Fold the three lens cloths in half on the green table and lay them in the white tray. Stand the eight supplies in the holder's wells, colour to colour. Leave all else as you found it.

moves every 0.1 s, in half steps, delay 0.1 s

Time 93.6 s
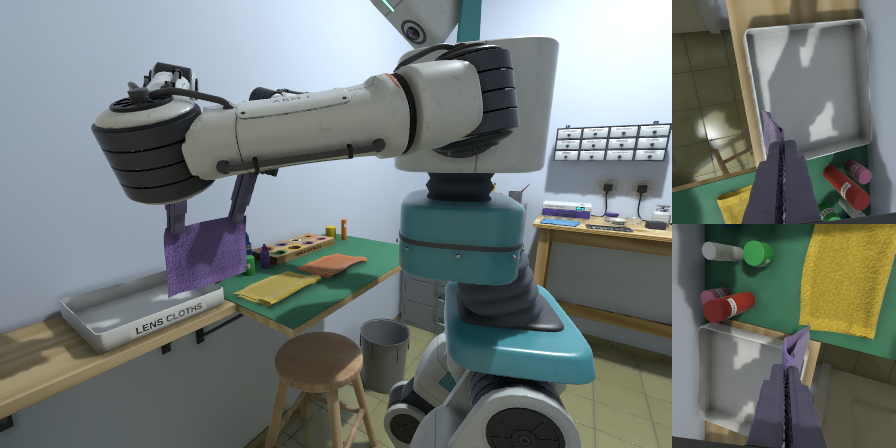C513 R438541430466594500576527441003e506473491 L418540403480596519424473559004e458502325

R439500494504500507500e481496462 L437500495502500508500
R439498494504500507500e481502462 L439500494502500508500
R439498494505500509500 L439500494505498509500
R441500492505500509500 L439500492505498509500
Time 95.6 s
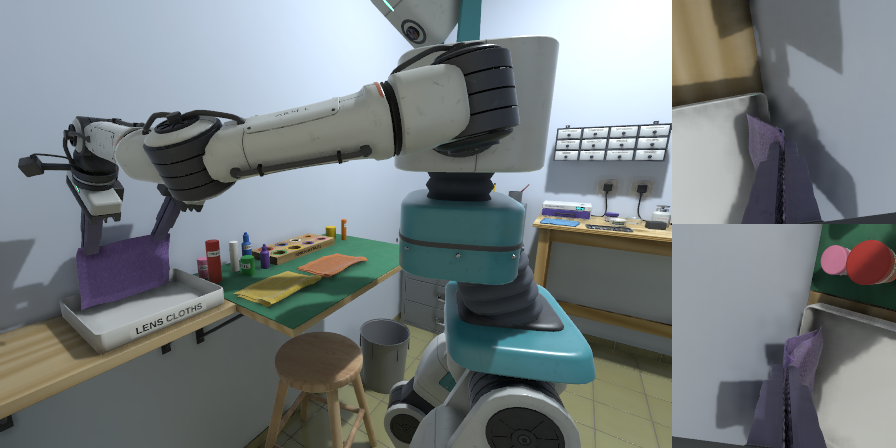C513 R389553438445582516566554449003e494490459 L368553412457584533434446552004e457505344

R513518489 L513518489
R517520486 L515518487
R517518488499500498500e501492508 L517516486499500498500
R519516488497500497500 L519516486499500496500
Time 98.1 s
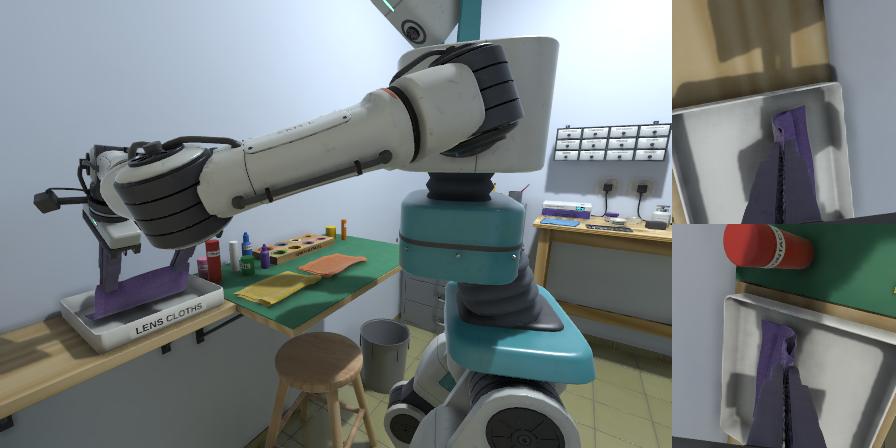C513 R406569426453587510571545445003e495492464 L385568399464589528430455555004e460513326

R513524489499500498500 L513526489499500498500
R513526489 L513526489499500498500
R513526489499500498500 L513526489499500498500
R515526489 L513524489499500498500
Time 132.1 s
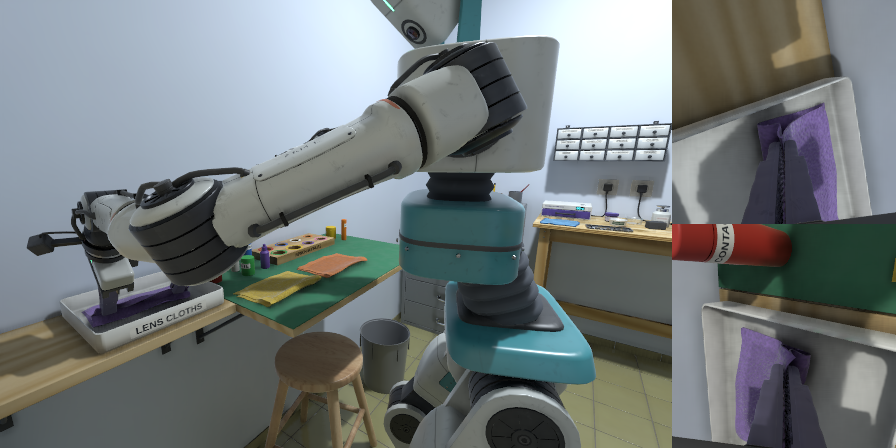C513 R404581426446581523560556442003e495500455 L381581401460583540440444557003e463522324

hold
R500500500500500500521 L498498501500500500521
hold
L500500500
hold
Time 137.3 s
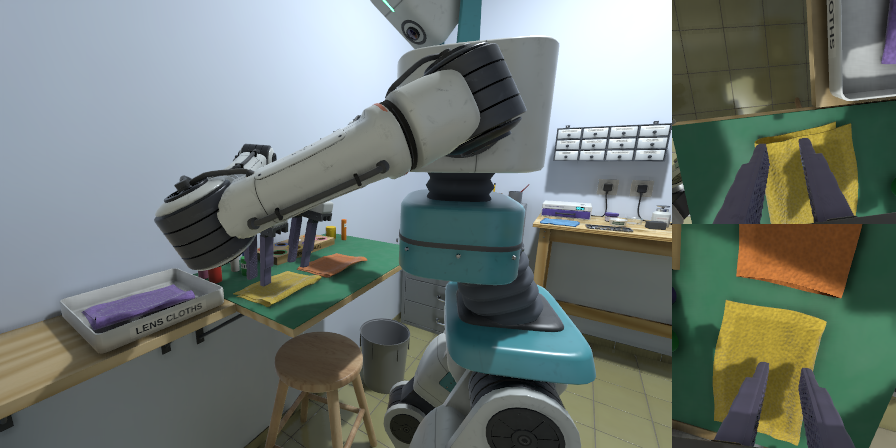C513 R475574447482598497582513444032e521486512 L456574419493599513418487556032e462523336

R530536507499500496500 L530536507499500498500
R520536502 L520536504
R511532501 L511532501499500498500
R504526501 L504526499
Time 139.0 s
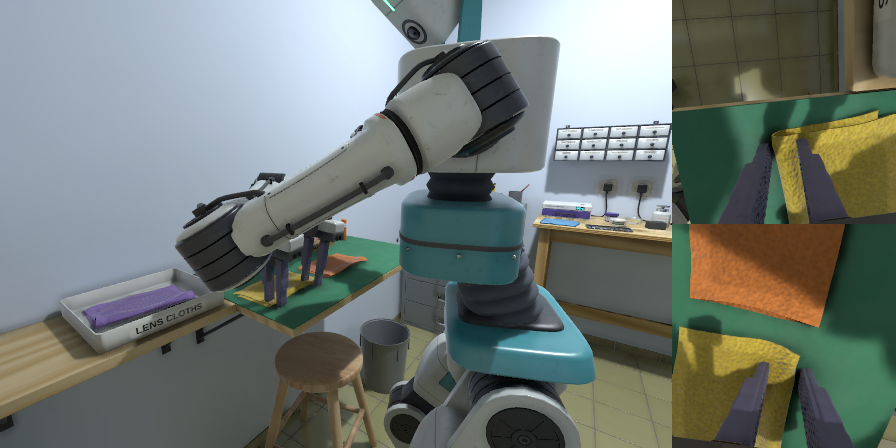C513 R481587449485599496582510444022e524493514 L463587420495599512418490556022e466529338

L498500501
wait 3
R496500501500500500490 L499500503500500500490
R495500504500500500490 L497500503500500500490
R495502504500500500490 L497500503500500500490
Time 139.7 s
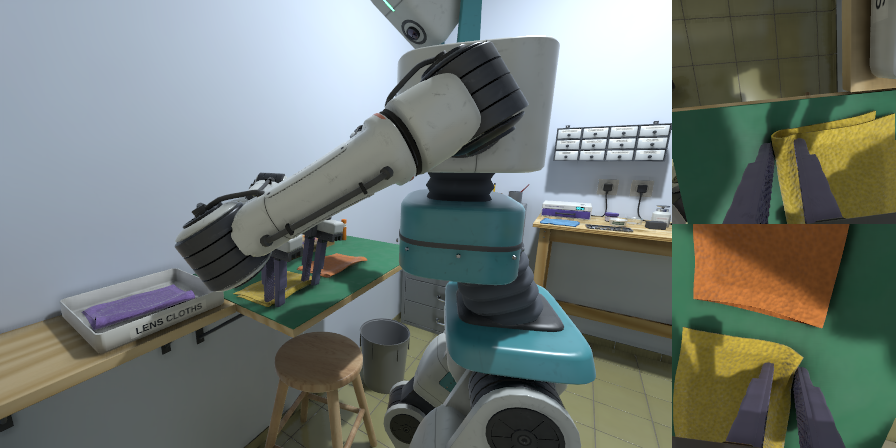C513 R481587449485599496582511444022e524493514 L462587421495599512418489556022e466529338

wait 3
L500502500
hold
hold
R495500504500500500496 L497500503500500500496
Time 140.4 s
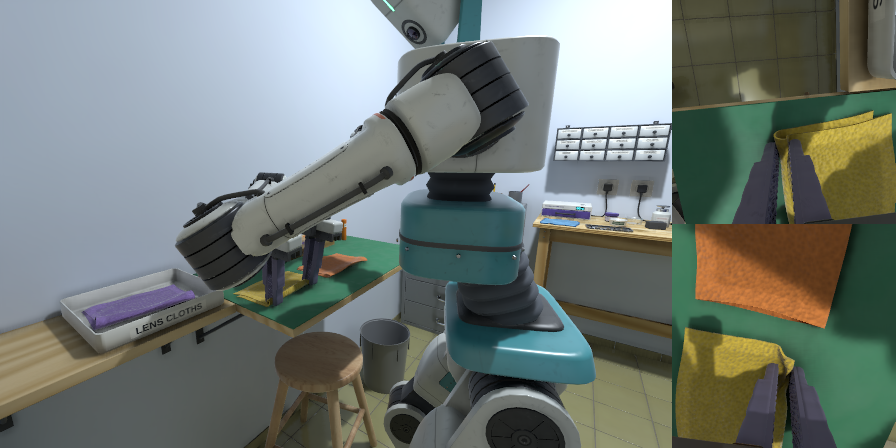C513 R481587449485599496582511444013e524493514 L462587421495599512418489556013e466529338

R492500507 L495500504
R494500506500500500505 L495500504
R497500503500500500505
R499502503500500500505
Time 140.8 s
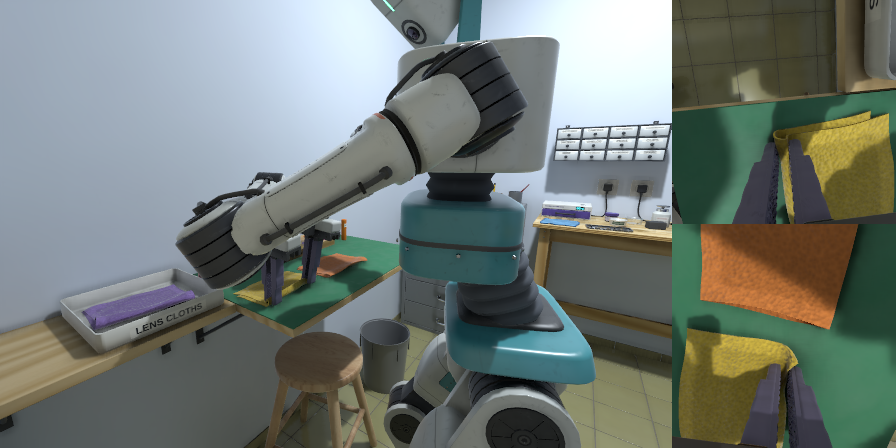C513 R480587450485599496583510444007e524493514 L462587421495599512418489556009e466529339

R497504503501500502505 L500502500500500500497
hold
R499504503500500500505 L500502500500500500497
hold
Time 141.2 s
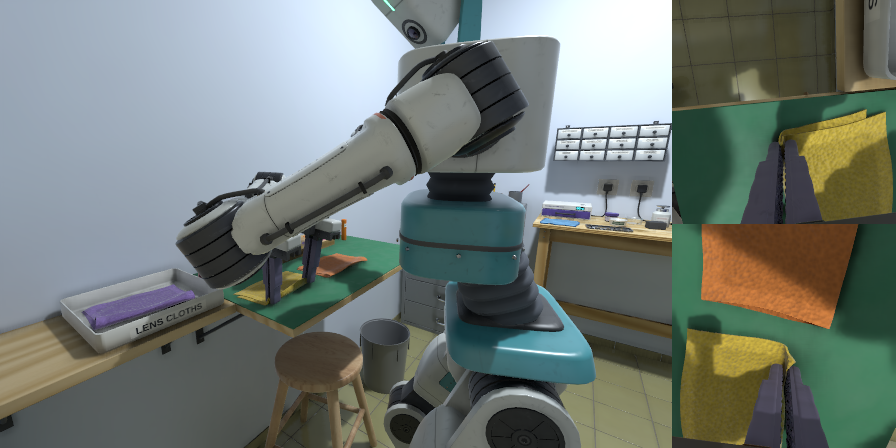C513 R480586450485599496583510445005e524493514 L462587422495599512418489556003e466529339

hold
R499506503500500500505 L500502500498500501505
R497504503
R497500503 L498498501500498500500
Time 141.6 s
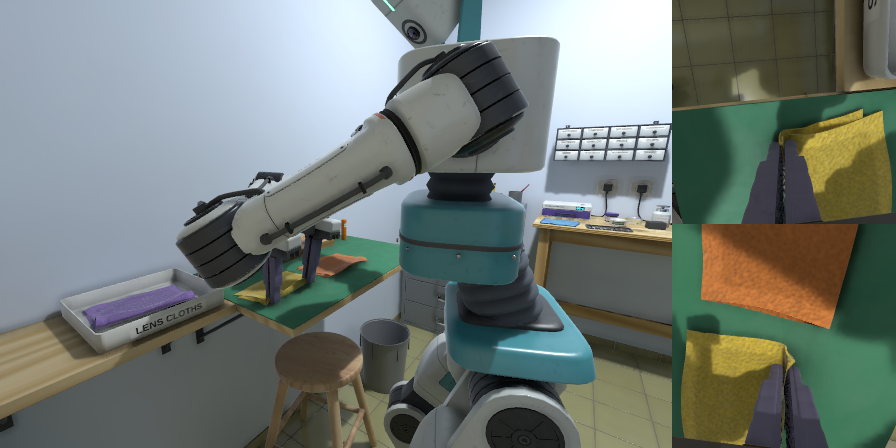C513 R480586450485599495583510445005e524493514 L462587422495599512418489556003e466529339

R497494503503498501500 L496492501
R495488504503498501505 L494482502500498500500
R495480504501498502505 L493474504501498502500
R493470504 L492470507
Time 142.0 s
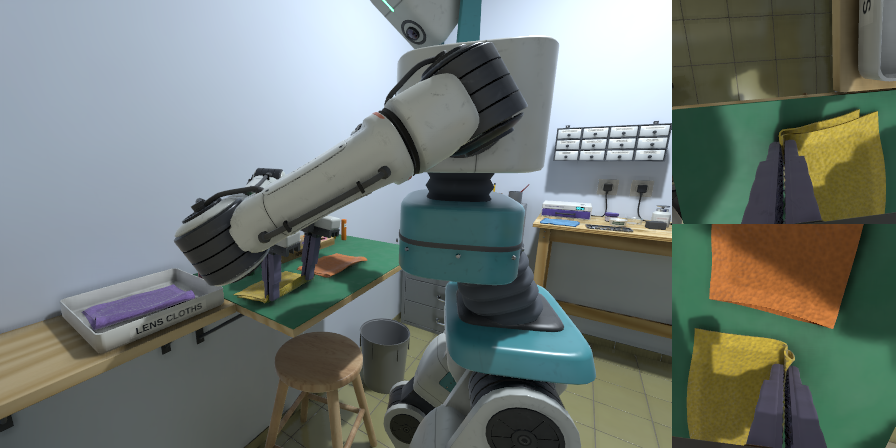C513 R479584451484599496583511446003e524492514 L461584422495599512417489555004e465528339

R491466505501500502500 L488466508501500502500
R487462506501502502500e502476499 L484462509501502502500
R484456509501502504500e504472501 L481456512501502504500
R481454512e511474507 L477454514
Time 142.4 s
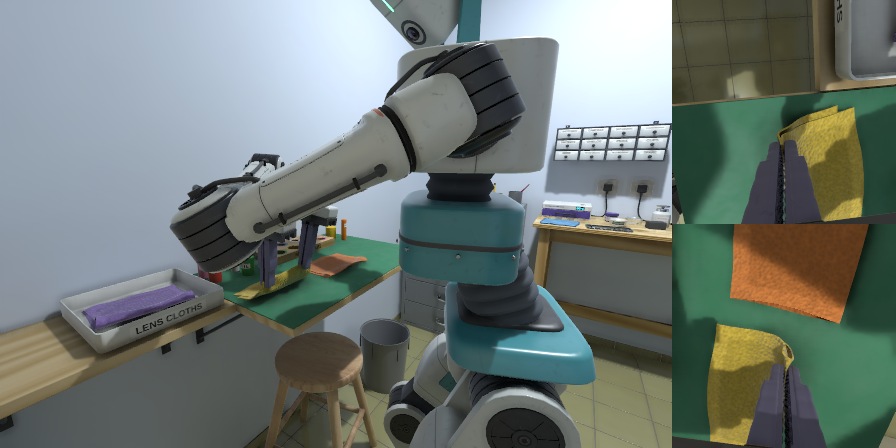C513 R476576452483598497583513445003e525488515 L458576424493599513417487555004e463525341

R479456513499502504500e510478505 L477456514501502504500
R478458516499502504500 L478458516
R477458514 L476456516501500504500
R477456514501500504500 L475458514501500504500
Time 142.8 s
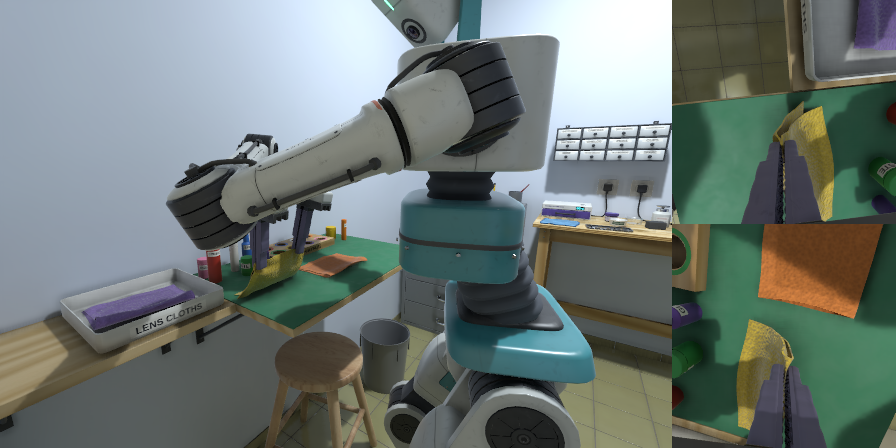C513 R471565456480598497582515444003e528482517 L452565427490599513418485555004e461518346

R476456510502502506500 L474456510502502506500
R474452504500502506500 L474450504502502506500
R473448494500502506500 L472448497502502506500
R468448485500502506500 L467450488500502506500
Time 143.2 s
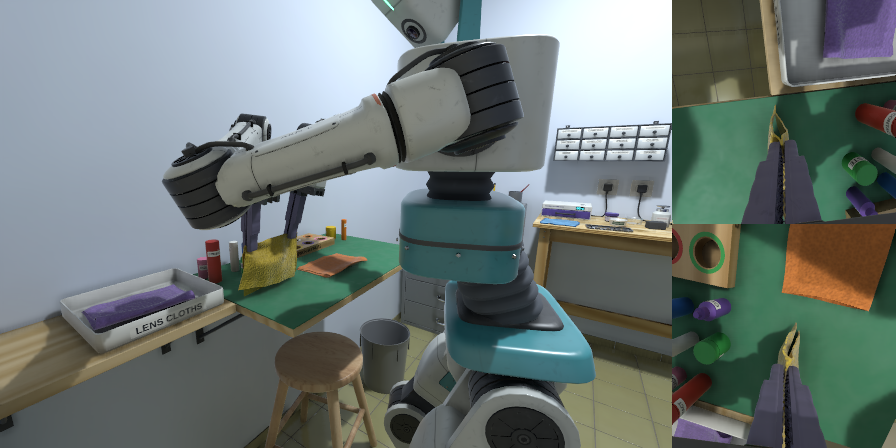C513 R466555456475597497580519443003e529478516 L446555428487598515420481557004e459512347

R467454477502502506500 L462454479500502506500
R464458472502502506500e472474471 L460458473
R461462469502502506500e471474469 L459462471501502504500
R458468467502502506500e468480466 L456468468502502506500
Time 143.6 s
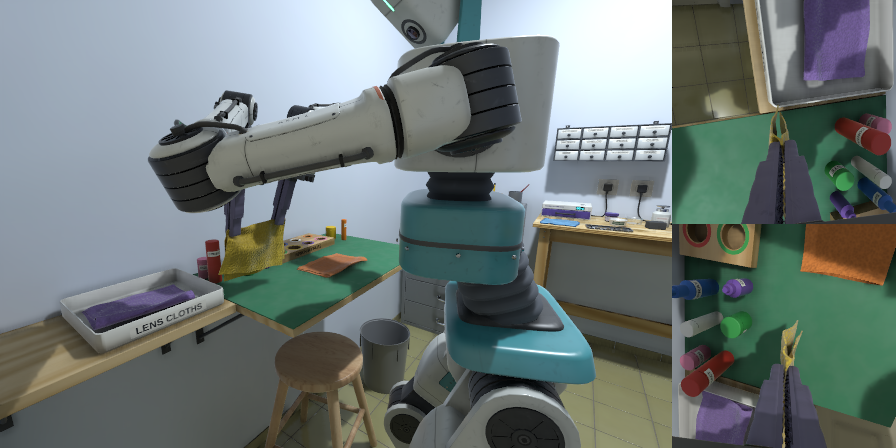C513 R459546451472596498579522442003e524474512 L439546424484598515421478557004e458508345

R457474465500502506500 L454474467502502506500
R453480465 L451480465502500506500
R450484463501500504500 L451484465501500504500
R450488463502500506500 L450488463501502504500
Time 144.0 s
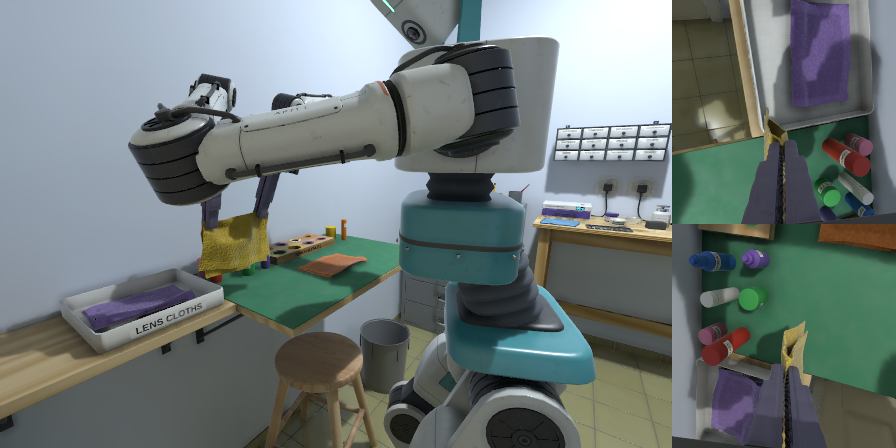C513 R448540443469595499577525442003e515470502 L428540415480597517423474558004e457504337

R450490463 L450492463503502503500
R450492463502500506500 L450492463503500503500
R450494463502502506500 L449494464503500503500
R449494466502502506500e471496450 L447494467502500506500
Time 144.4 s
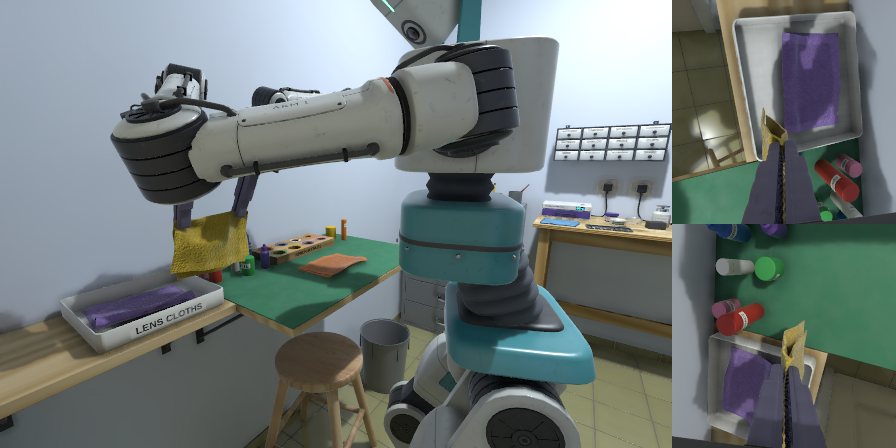C513 R438539436466594501577528442003e509470495 L418539408479596519424472558004e457503332

R446496469502500506500e473496450 L446496469502500506500e502490479
R445498473504500507500 L444498476504502505500
R445500478504502507500 L443502480504502507500
R445502484504502507500 L443504485504502507500
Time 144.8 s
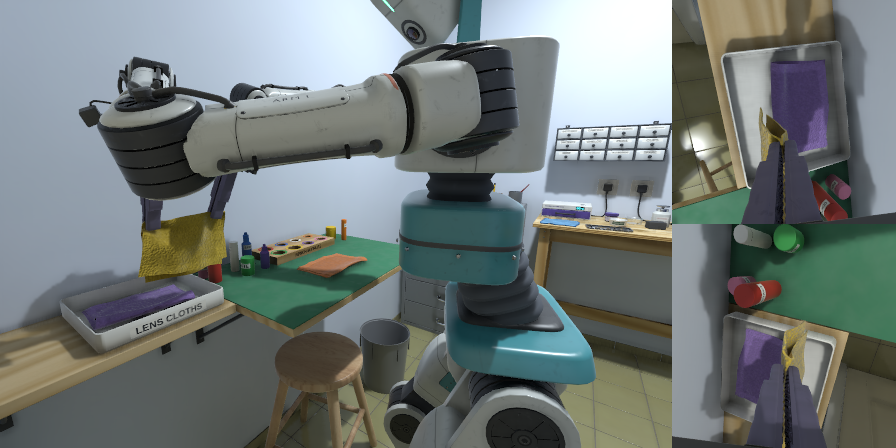C513 R427538429463593503575532442003e503470483 L406538402476595521425468558004e457502327

R444502489504502507500 L442502489504502507500
R443504493505502509500 L440502496505500509500
R442506497505502509500 L439504499506500511500
R442506502507502508500 L440506504506502511500
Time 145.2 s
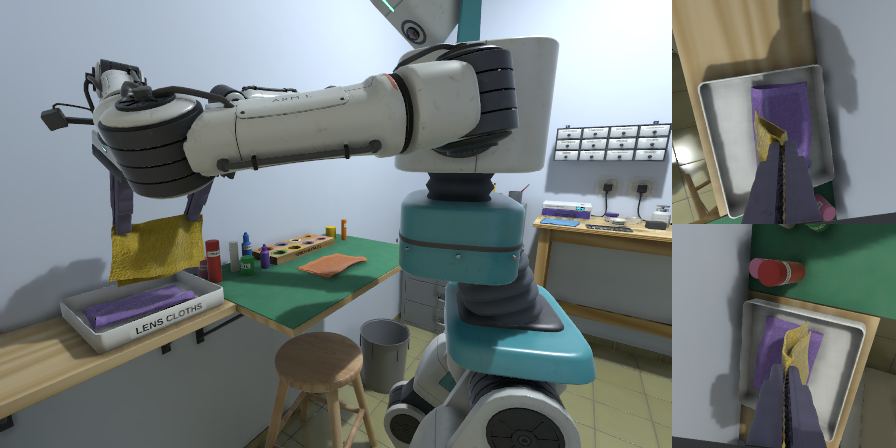C513 R414539427459591507572537442003e499473473 L393539400471593524428462558004e457501328

R444508508507502508500 L442508510505502509500
R448510515507502510500 L447510517505502509500
R454510521506502511500 L452510522506502511500
R461512523505502509500 L459512524507500508500
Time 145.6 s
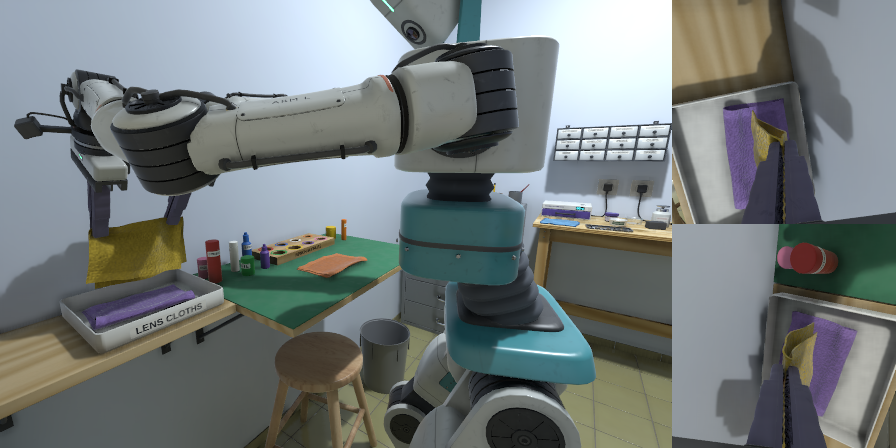C513 R403541429453588512569544443003e496478464 L381541403466590528431456558004e456501333

R465514522506502506500e497512478 L464514524507500508500
R465516522506502506500e496512474 L463518522507502508500
R465518522507502508500 L465520522504502507500
R469524521504502507500 L469524522504500507500
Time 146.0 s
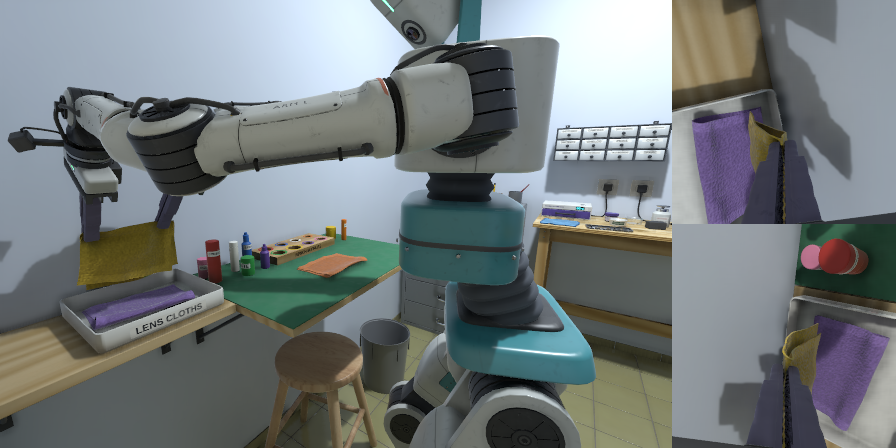C513 R394545434449584517565551444003e495482458 L372545408461586533435449556004e456502341

R474528519504500505500 L473526519504500507500
R481528512504500505500 L481530512504500505500
R491530505 L491528505503500503500
R501526497 L501526497
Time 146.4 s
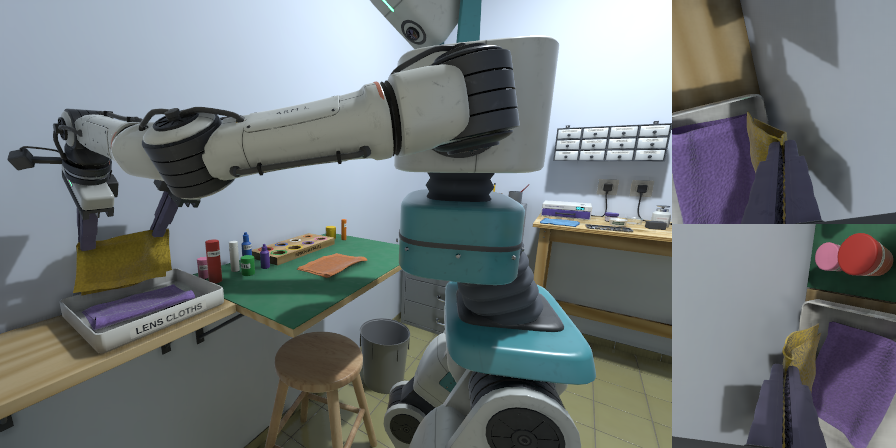C513 R390550437446582519564554445003e494487455 L368550411459584535437446555004e457504344

R508522493 L508522493
R514520491 L514520491
R516518491 L515520489499500498500
R515516489499500498500 L517518486
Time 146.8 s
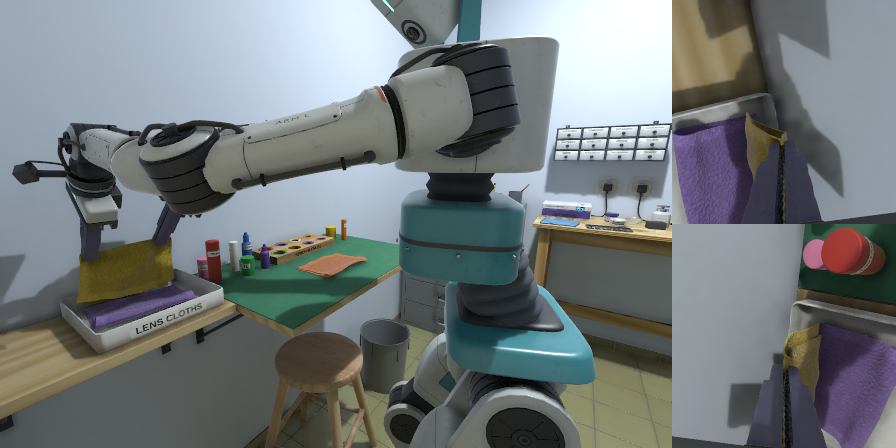C513 R392555436446582519563554445003e494489456 L370555410458584535437445555004e457508341

R517516486499500496500 L517516486499502496500
R517514486497500497500 L517512486497502497500
R515510489 L515510489497500497500
R510504493499500498500 L510506493
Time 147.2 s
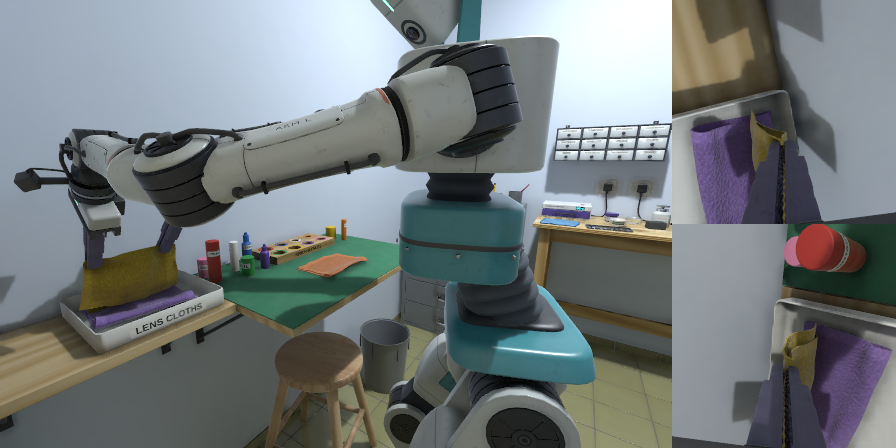C513 R395559433447583518564552444003e494489458 L373558407460585535436447556004e458510337

R506502494499500498500 L506502494499500498500
hold
R502502499
hold
